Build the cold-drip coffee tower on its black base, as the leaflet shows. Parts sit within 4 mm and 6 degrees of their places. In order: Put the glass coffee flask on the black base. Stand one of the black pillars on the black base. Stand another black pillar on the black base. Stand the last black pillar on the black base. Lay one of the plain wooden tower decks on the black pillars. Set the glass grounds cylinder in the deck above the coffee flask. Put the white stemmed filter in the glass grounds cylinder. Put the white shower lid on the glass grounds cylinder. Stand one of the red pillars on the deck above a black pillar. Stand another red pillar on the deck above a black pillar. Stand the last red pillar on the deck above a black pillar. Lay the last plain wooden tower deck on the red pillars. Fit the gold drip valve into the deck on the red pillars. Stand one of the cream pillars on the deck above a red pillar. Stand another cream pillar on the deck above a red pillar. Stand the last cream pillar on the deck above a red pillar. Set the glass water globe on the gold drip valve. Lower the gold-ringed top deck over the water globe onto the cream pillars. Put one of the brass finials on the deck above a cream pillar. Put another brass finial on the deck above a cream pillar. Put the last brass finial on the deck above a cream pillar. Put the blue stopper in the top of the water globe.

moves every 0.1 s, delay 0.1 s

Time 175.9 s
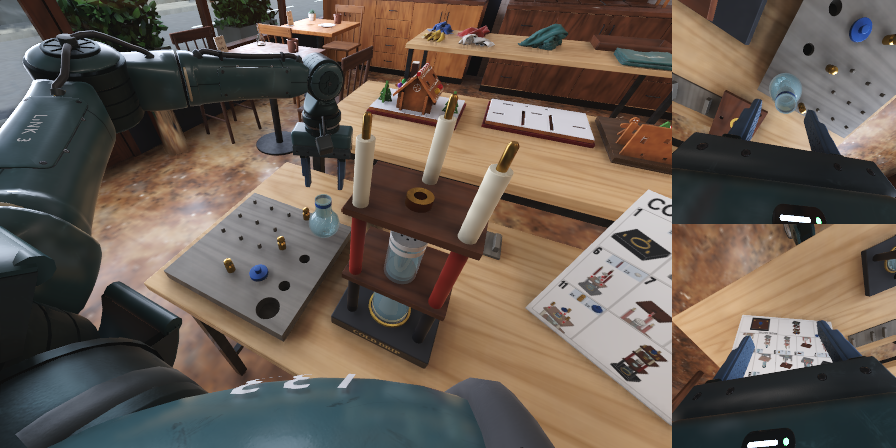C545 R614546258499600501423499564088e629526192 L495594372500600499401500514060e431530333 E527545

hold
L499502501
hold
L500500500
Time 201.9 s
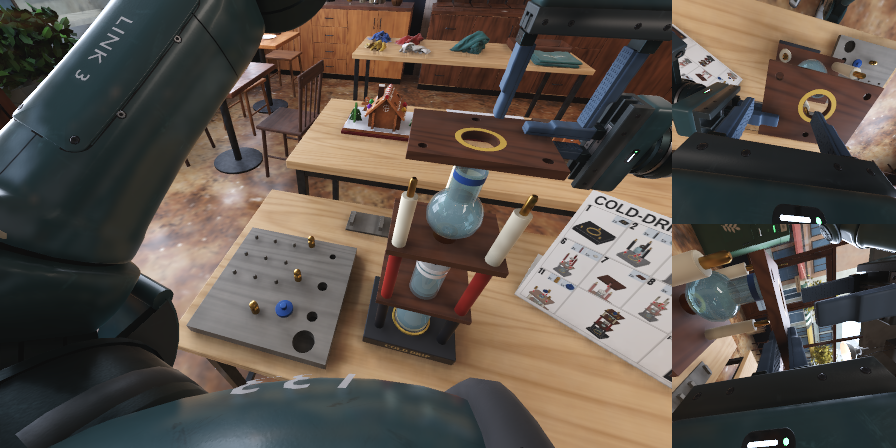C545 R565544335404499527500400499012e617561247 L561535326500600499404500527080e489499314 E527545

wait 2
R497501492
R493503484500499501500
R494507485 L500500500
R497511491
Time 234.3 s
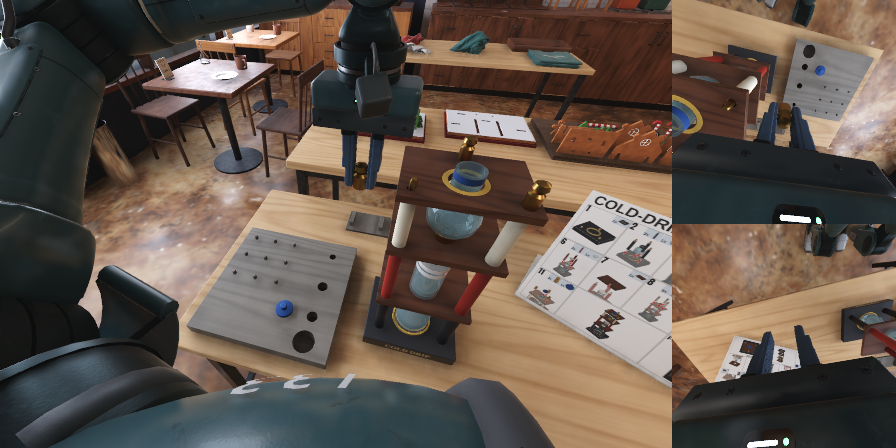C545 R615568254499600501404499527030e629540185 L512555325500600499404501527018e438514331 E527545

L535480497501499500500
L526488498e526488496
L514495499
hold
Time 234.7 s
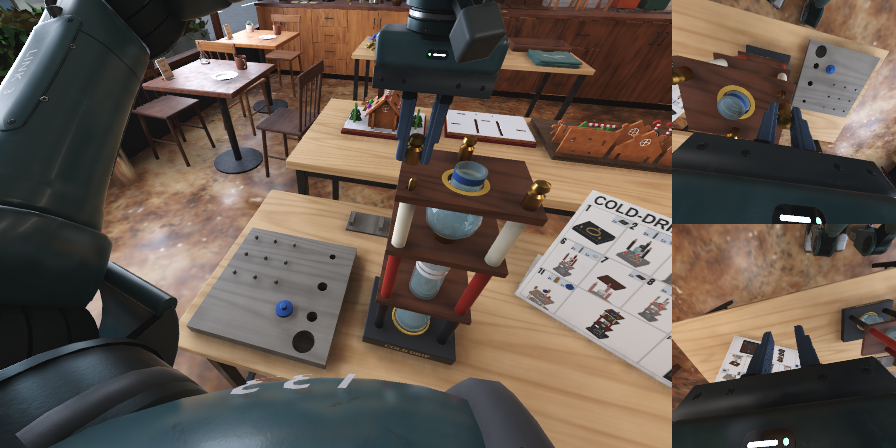C545 R615568254499600501404499527030e628540185 L526546323500600500404500527018e453508330 E527545

hold
hold
hold
L497503496
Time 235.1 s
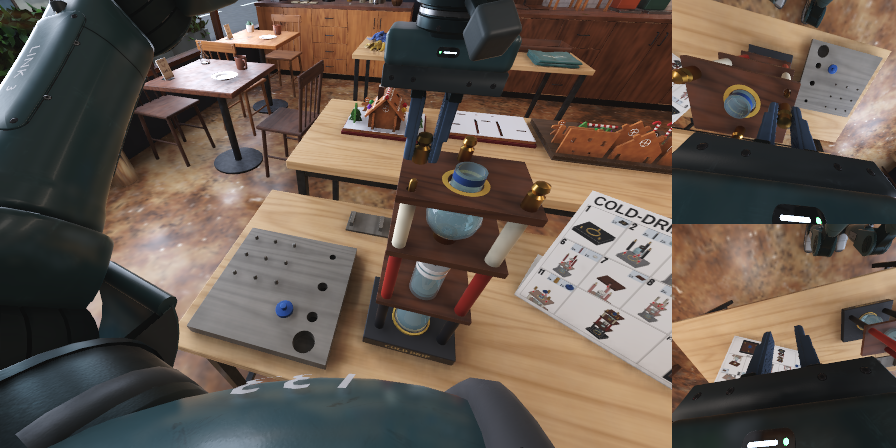C545 R615568254499600501404499527030e629540185 L527546323500600500404500527018e454507330 E527545

L495507492
L496510493
L499512497
L500513500
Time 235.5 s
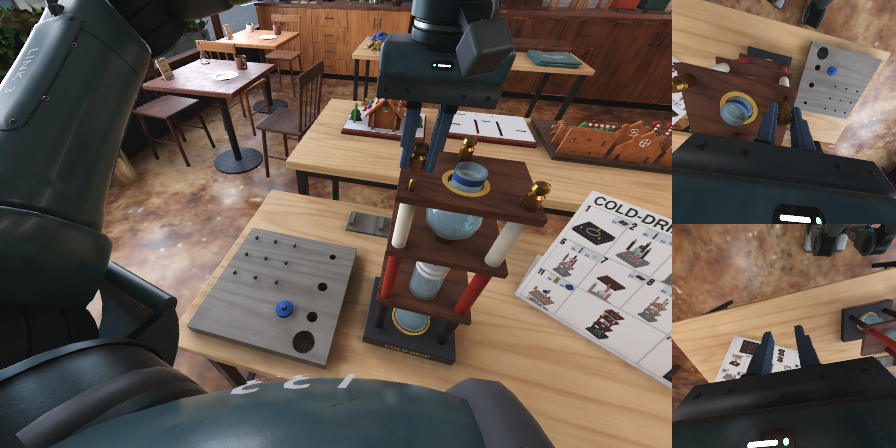C545 R615568254499600501404499527030e629540185 L526548321500600500404500527018e453508330 E527545

L500513500
L500513500
L500512500
L500507500
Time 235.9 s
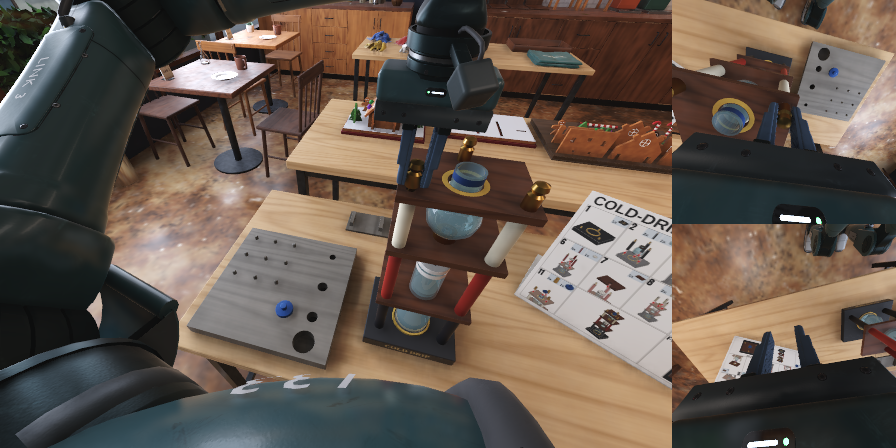C545 R615568254499600501404499527030e629540185 L526554321500600500404500527018e453511331 E527545

hold
hold
L500500500
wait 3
L500500500500500500514
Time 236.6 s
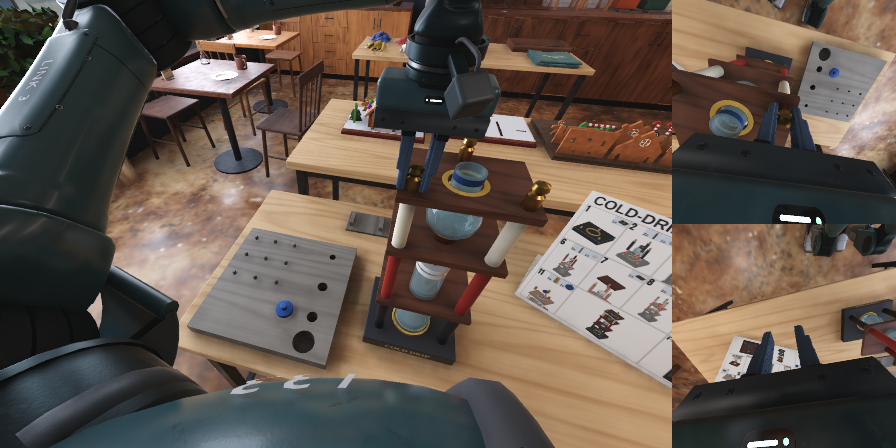C545 R615568254499600501404499527030e629540185 L526555321500600500404500527018e453512331 E527545

hold
hold
hold
hold
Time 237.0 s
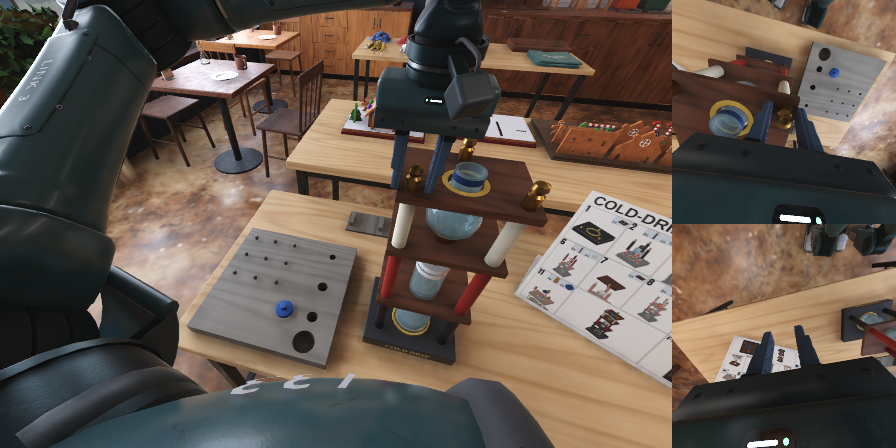C545 R615568254499600501404499527030e629540185 L526555321500600500404500527032e453512331 E527545

L500494500
L500486500
L499476500
L498469501500501500503
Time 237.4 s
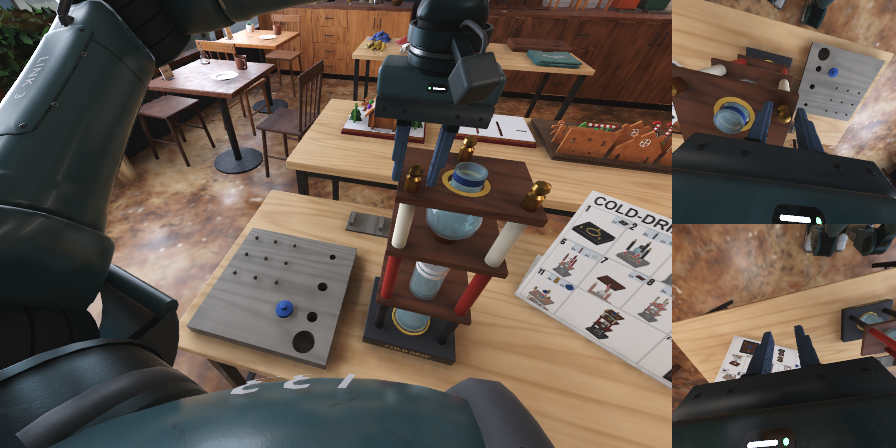C545 R615568254499600501404499527030e629540185 L526551321500600500404500527032e453511331 E527545

L492474502
L484485503
L473504504
L466521505
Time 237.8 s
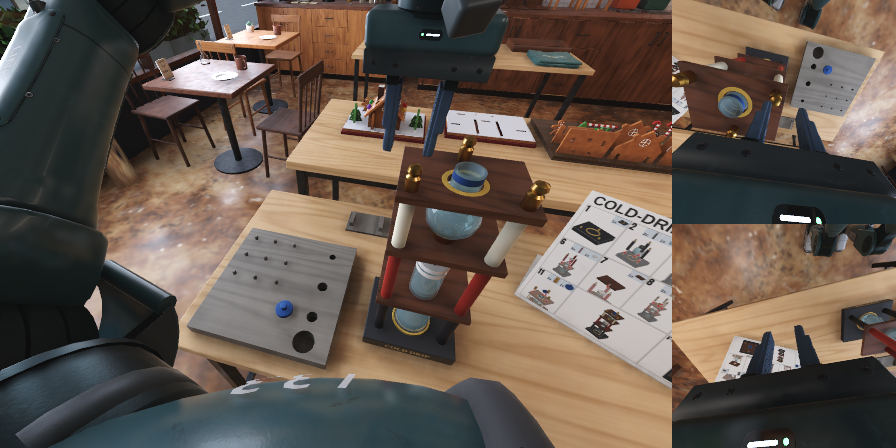C545 R615569254499600501404499527030e628540185 L521542322501600500404501527035e450507330 E527545

L464533506e461518502
L465538506
L467541505
L468543505
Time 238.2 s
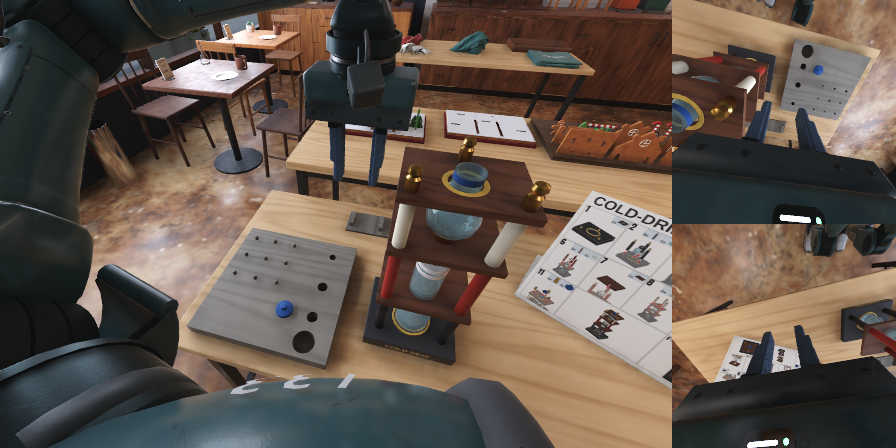C545 R615569254499600501404499527030e628540185 L506557324501600500404501527035e434515330 E527545

L470543505
L471544505
L473544504
L473545504e474521489
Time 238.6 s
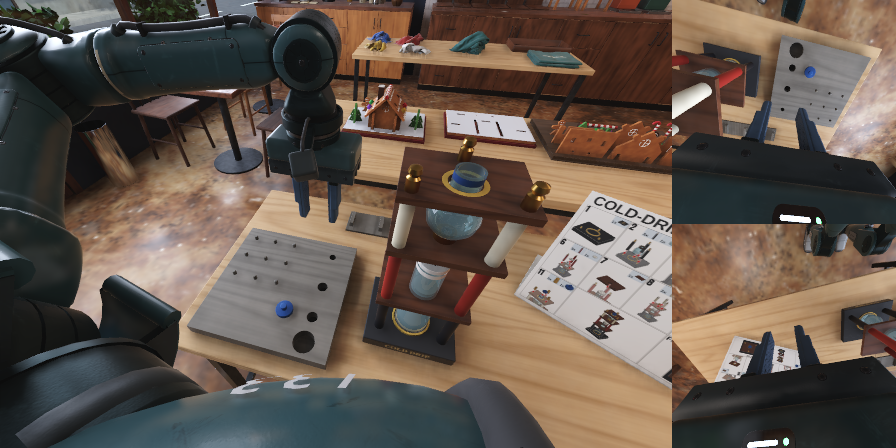C545 R615569254499600501404499527030e629540185 L493576327500600500404500527035e420526329 E527545

L475546504e475518488
L476546504
L477547503
L478548503
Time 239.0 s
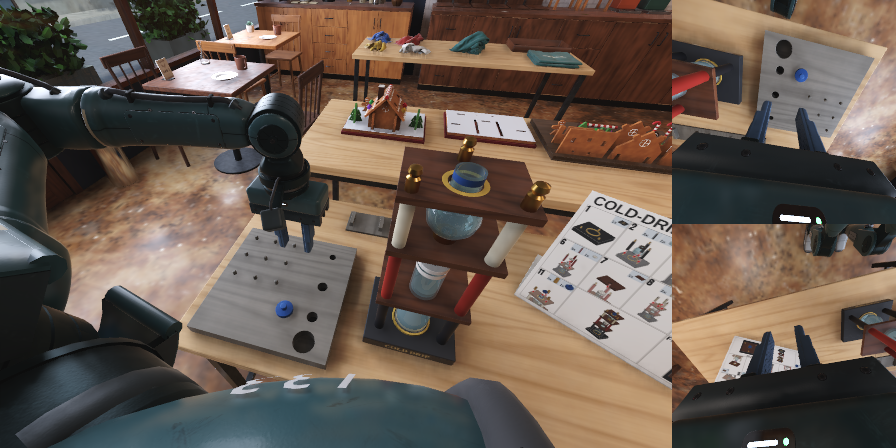C545 R615569254499600501404499527030e629540185 L483596329500600500404500527035e409535324 E527545

L480548503499500500500
L482548503
L484549503
L486550502e498511498
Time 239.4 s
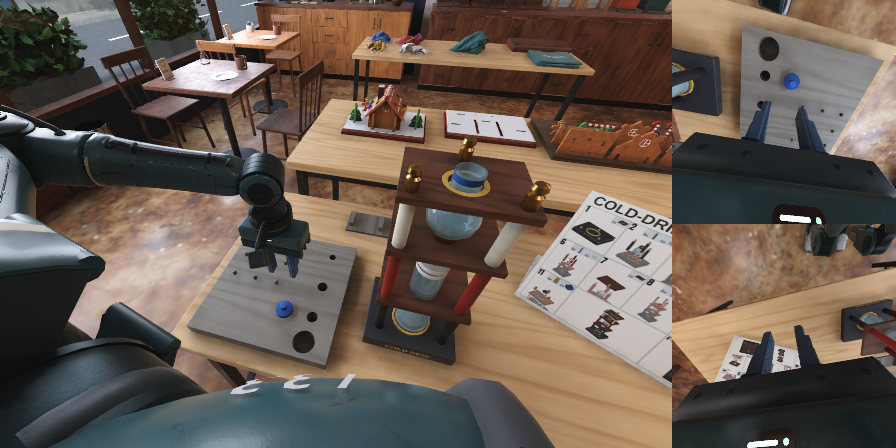C545 R615569254499600501404499527030e629540185 L474617330500600499404500527035e403542319 E527545

L489551501e504512502
L493550501e507513505
L497543501e509514506
L499532500e510511506
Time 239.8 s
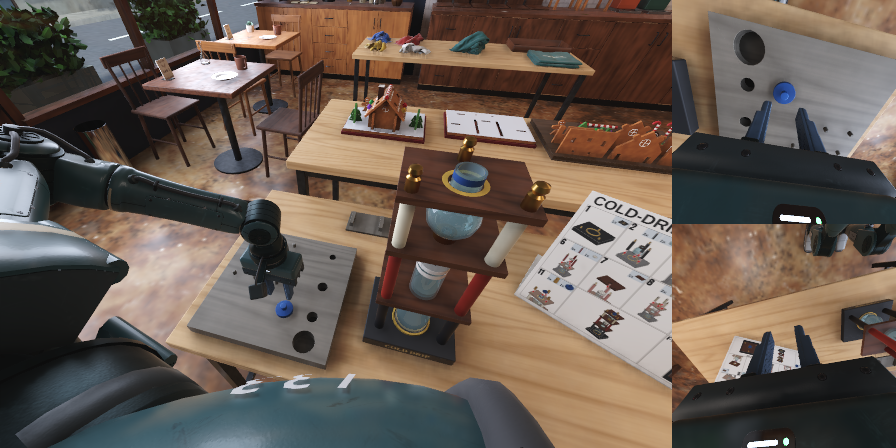C545 R615569254499600501404499527030e629540185 L470638330500600499404500527035e404548320 E527545

L500517500
L500506500
hold
hold
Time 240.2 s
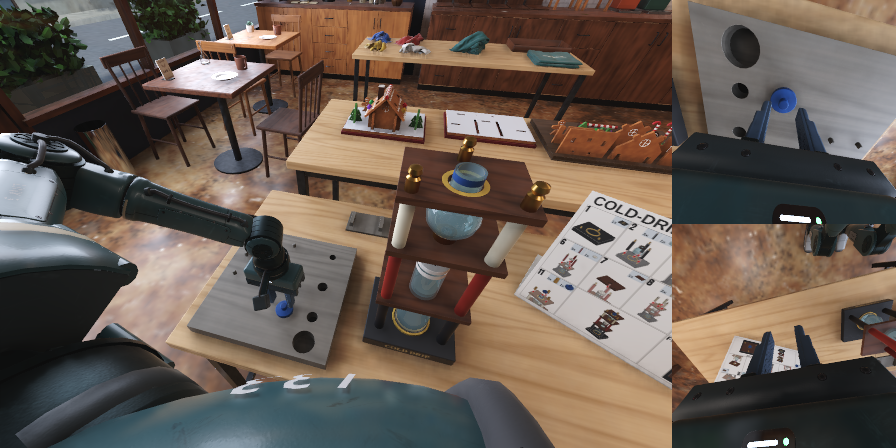C545 R615569254499600501404499527030e629540185 L470645331500600499404500527035e407551321 E527545

hold
L501508501
L502517502
L501520501
L500516500
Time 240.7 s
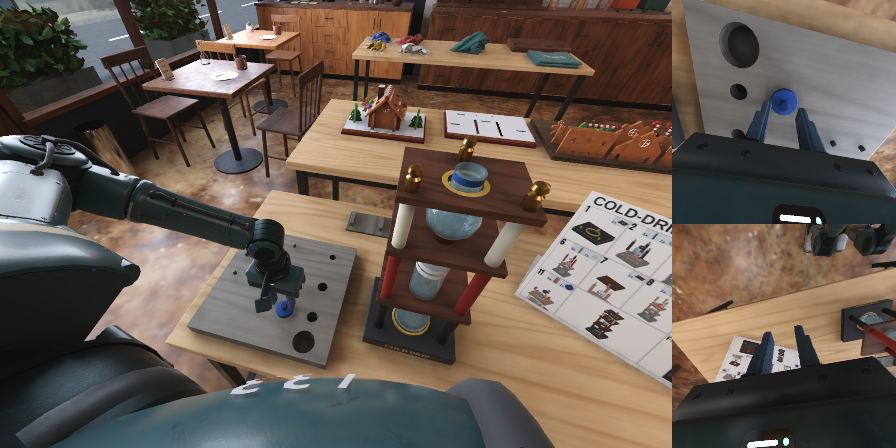C545 R615569254499600501404499527030e629540185 L470649331500600499404500527035e408552322 E527545

L500509500
L500504500
L500504500500500500475
hold
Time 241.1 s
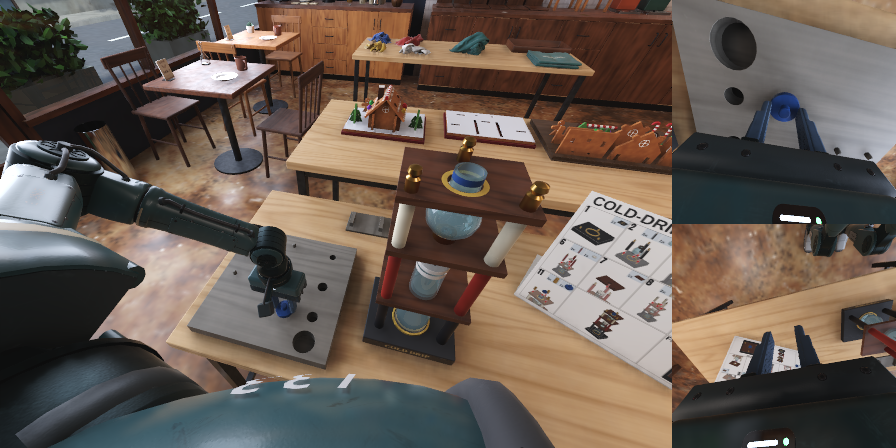C544 R615569254499600501404499527030e628540185 L470652331500600500404500527035e410554323 E527545

hold
hold
hold
hold
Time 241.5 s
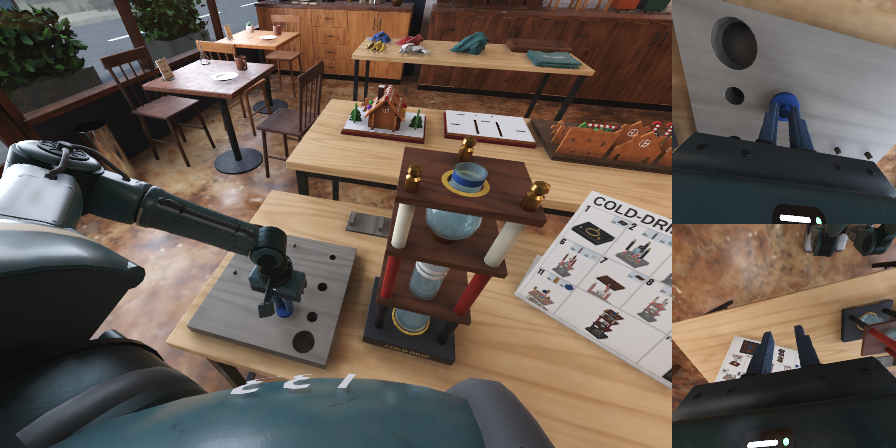C545 R615569254499600501404499527030e628540185 L471652331500600500404500527015e410554323 E527545

L499499500
L499488500
L502472501
L505457502
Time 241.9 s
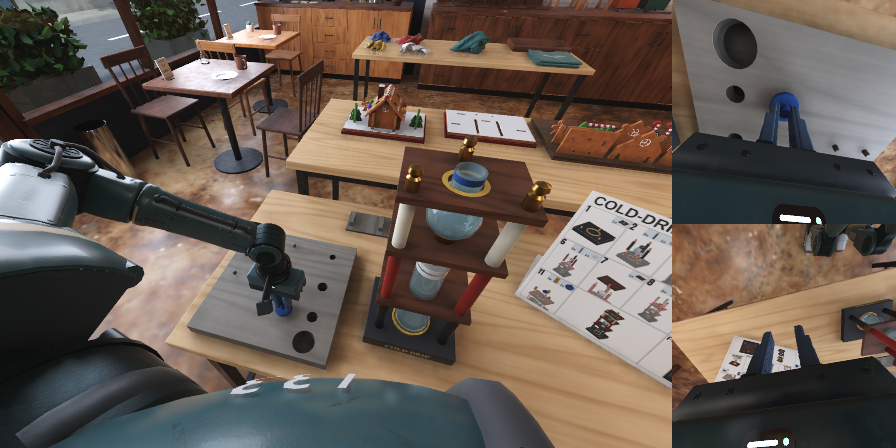C545 R615569254499600501404499527030e629540184 L470649331500600499404500527014e409553322 E527545

L509450503
L512448504e497482500
L515449505e501482503
L517450506e506482506
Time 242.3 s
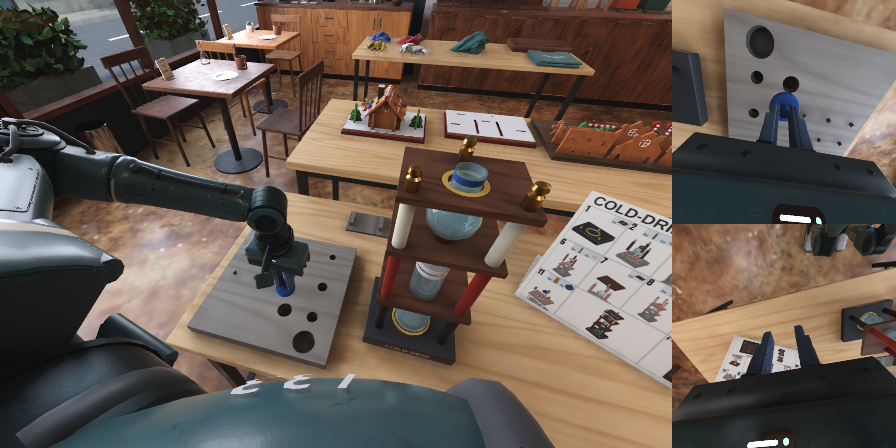C545 R615569254499600501404499527030e629540185 L475627332500600500404500527014e405547321 E527545

L519451506
L521452506
L522453505
L523453505
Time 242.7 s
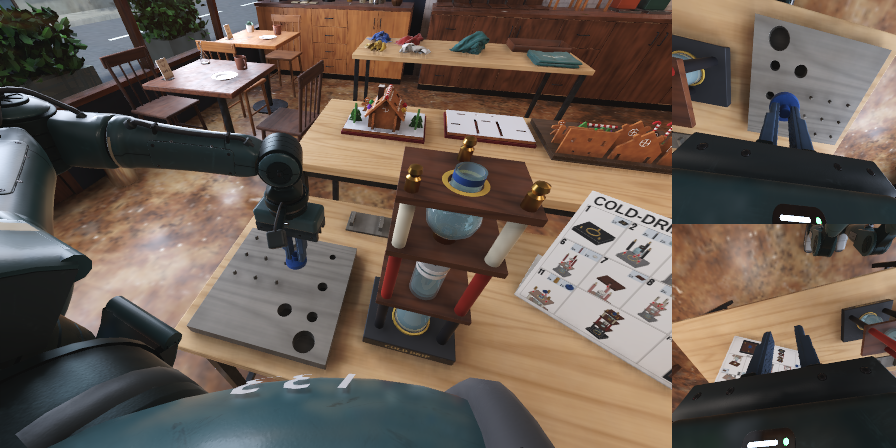C545 R615568254499600501404499527030e629540185 L483606335500600499404500527014e409540324 E527545

L524453505
L525453505
L526454505e525479510
L527455504501500500500e528477509
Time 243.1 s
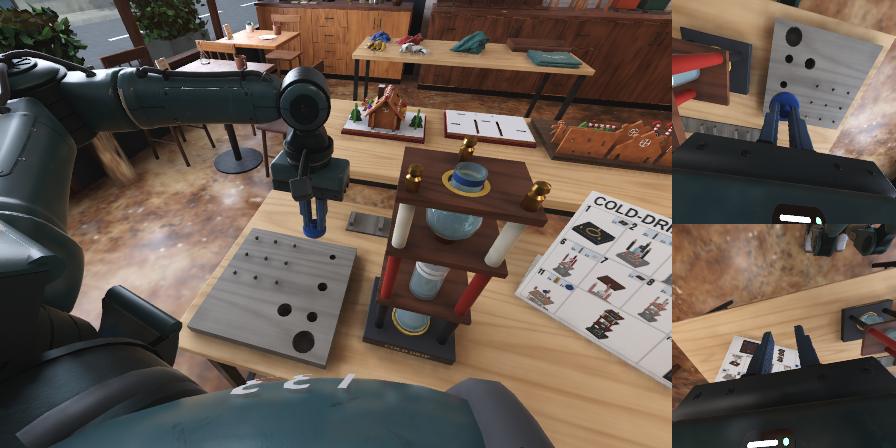C545 R615568254499600501404499527030e629540185 L493586337500600499404500527014e417533328 E527545

L528455503e529475507
L529456501
L531457500
L533459500
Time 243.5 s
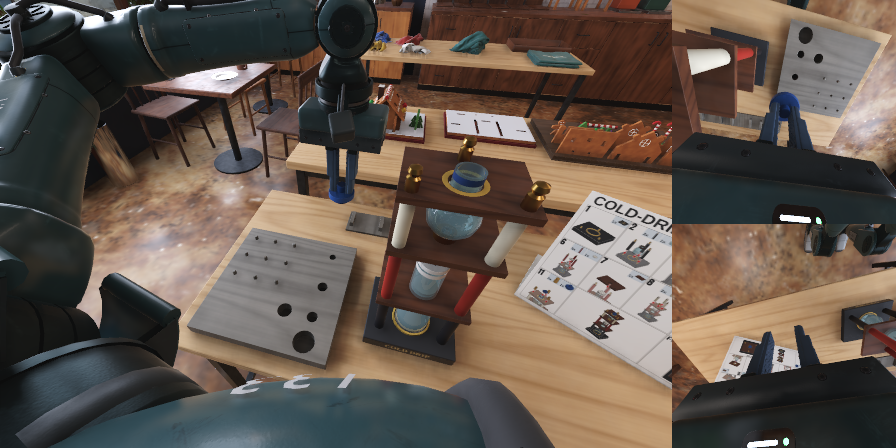C545 R615569254499600501404499527030e629540185 L506566337500600500404500527014e430522331 E527545

L535460499
L536461497
L538464494
L540468492e543478492
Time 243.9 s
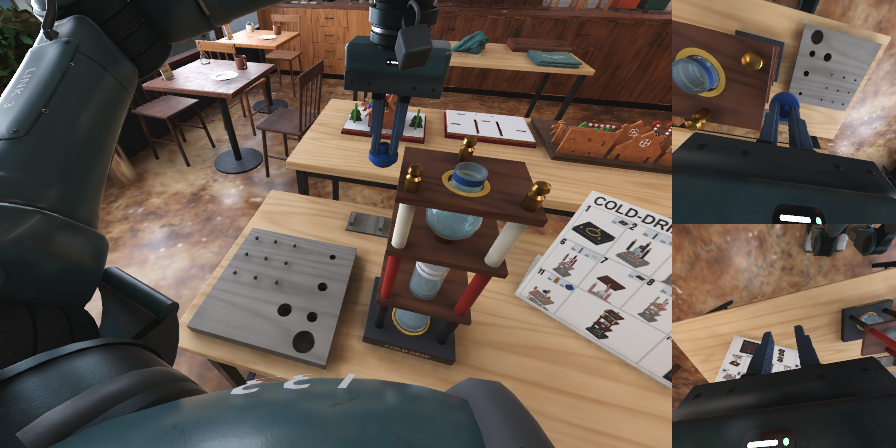C545 R615569254499600501404499527030e629540185 L521549336500600499404500527014e446514332 E527545

L544475490
L546484487
L542495486
L532504489
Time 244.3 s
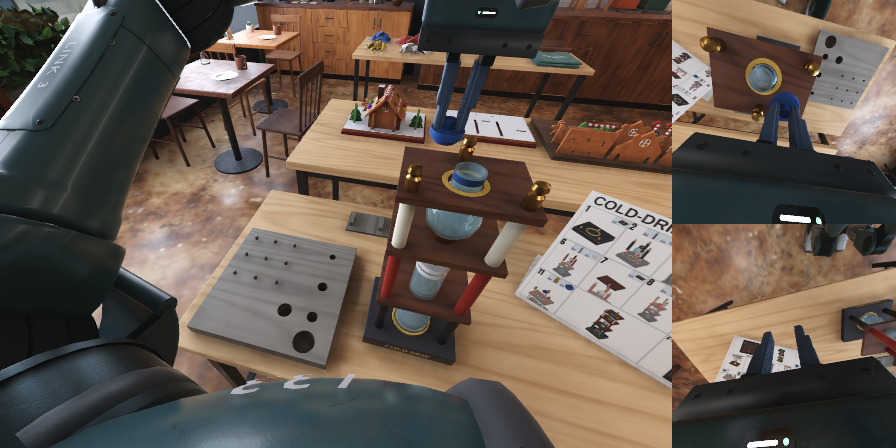C545 R615569254499600501404499527030e628540185 L539540331500600499404500528014e465506328 E527545

L519507493
L508505497
hold
hold
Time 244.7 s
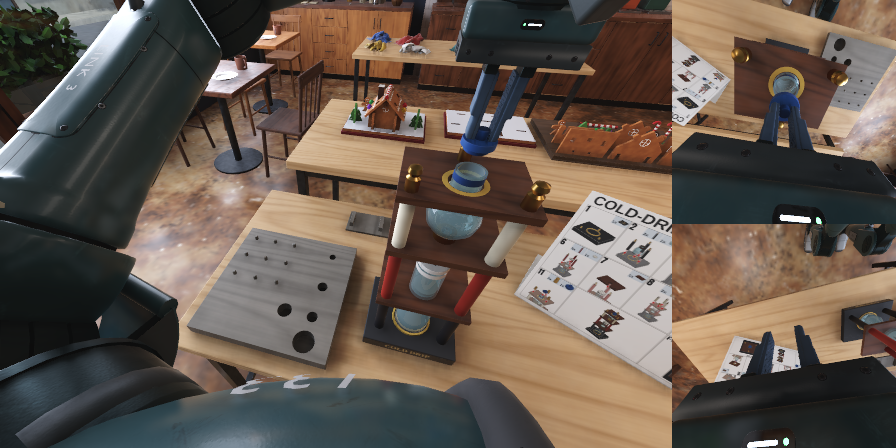C545 R615568254499600501404499527030e629540185 L547542328500600500404500528014e474507326 E527545

hold
hold
L498503493
L497507487
L498510490
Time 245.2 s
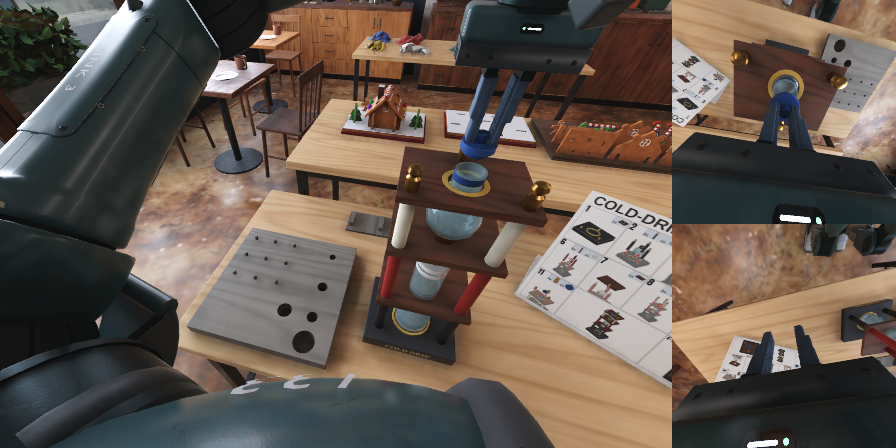C545 R615569254499600501404499527030e628540185 L546543327500600500404500528014e474507326 E527545

L500511496e497501501
L500512500
L500511500
L500512500
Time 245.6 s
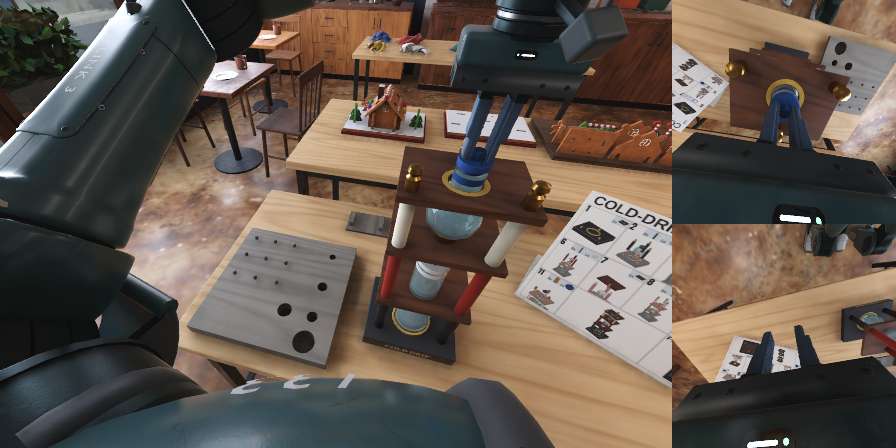C545 R615568254499600501404499527030e628540185 L546547325500600500404500527014e472508327 E527545

L500514500
L500514501
hold
hold
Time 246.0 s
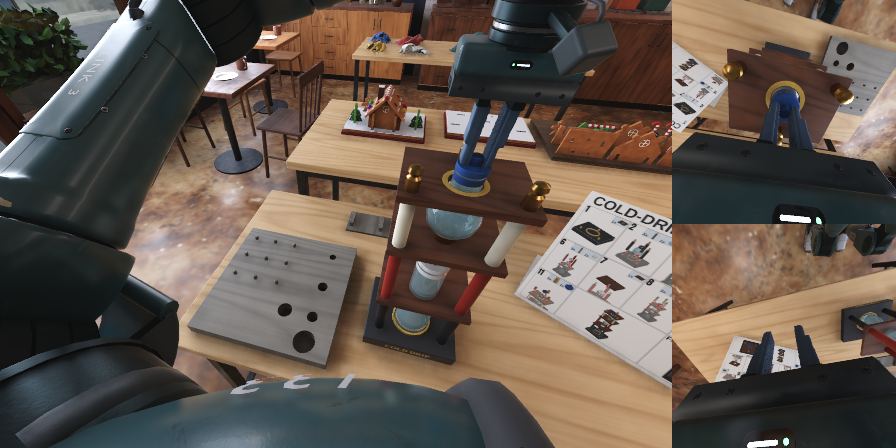C544 R615568254499600501404499527030e629540185 L546549325501600500404501527014e472509328 E527545

hold
L500511501
L500512501
hold
L500513501
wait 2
L500508502
L500503501500500501514
L500502501
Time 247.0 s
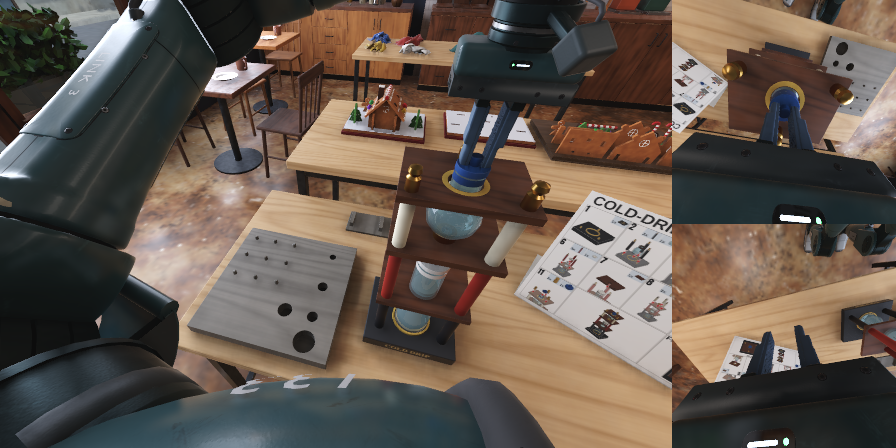C544 R615568254499600501404499527030e629540185 L546549325501600500404501527014e472509328 E527545

hold
L500502501500500500500
L500500501
L500492501
